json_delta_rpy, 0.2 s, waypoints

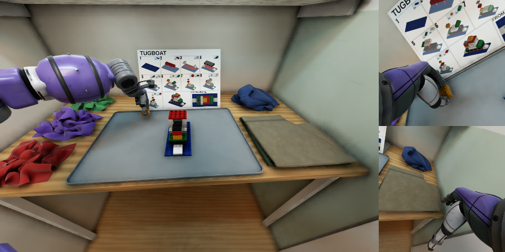R 513 -335 165, 0 0 -100, 99 -14 0, 96, tips 15 -12 123, 21 106 124, 4 106 125, -13 107 122. L 610 407 49, 0 0 -100, -87 -50 0, 26, tips 15 -25 124, 23 -66 125, 6 -66 125, -10 -40 65. Base. Head 21 39. Camera 204 30 371, 72 27 -63, 35 -94 0

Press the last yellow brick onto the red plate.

{"right": {"position": {"x": 0.0, "y": -0.1, "z": 0.0}}, "left": {"position": {"x": -13.1, "y": -40.3, "z": 39.6}, "rotation": {"roll": 0.0, "pitch": 0.0, "yaw": -1.4}, "grip": 0.11, "thumb": {"thumb_x": 5.0, "thumb_y": -40.4, "thumb_z": -17.9}, "index": {"index_x": -3.0, "index_y": 20.5, "index_z": -7.9}, "middle": {"middle_x": -1.0, "middle_y": 18.0, "middle_z": -9.0}, "ring": {"ring_x": 0.0, "ring_y": 0.0, "ring_z": -2.8}}}
